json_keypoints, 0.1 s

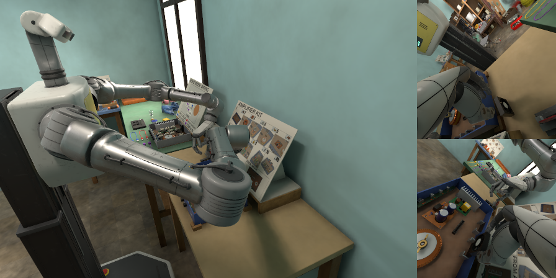R 566 -97 123, 14 0 -99, 0 100 0, 29, tips 13 18 134, 16 78 135, 7 48 68, -11 47 60. L 554 161 99, 3 -25 -97, 99 12 0, 29, tips 15 -28 134, 26 -73 136, 7 -73 135, -11 -43 71. Base. Camera 214 -849 684, 31 84 -44, 92 -38 -8
{"right": {"points": [549.4, -96.2, 241.6, 565.7, -121.2, 122.8, 565.6, -72.0, 122.6], "thumb": [13.2, 17.9, 133.9], "index": [16.2, 78.1, 135.2], "middle": [7.1, 48.3, 68.1], "ring": [-10.7, 47.0, 60.1]}, "left": {"points": [549.7, 191.9, 215.0, 577.8, 164.4, 99.0, 529.5, 158.6, 98.9], "thumb": [14.9, -28.3, 133.8], "index": [25.9, -73.0, 135.6], "middle": [6.9, -73.2, 135.3], "ring": [-10.9, -43.1, 71.0]}, "base": [0.0, 0.0, 0.000]}

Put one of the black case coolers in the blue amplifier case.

{"right": {"points": [549.4, -91.2, 214.7, 566.4, -108.4, 96.0, 566.4, -74.1, 96.0], "thumb": [14.1, 38.4, 130.0], "index": [18.7, 57.5, 130.3], "middle": [7.1, 47.8, 68.5], "ring": [-10.7, 46.3, 60.4]}, "left": {"points": [549.7, 191.7, 215.1, 577.7, 164.3, 99.1, 529.5, 158.4, 99.0], "thumb": [14.8, -28.4, 133.8], "index": [25.8, -72.3, 135.6], "middle": [6.9, -72.9, 135.2], "ring": [-10.9, -43.7, 70.7]}}
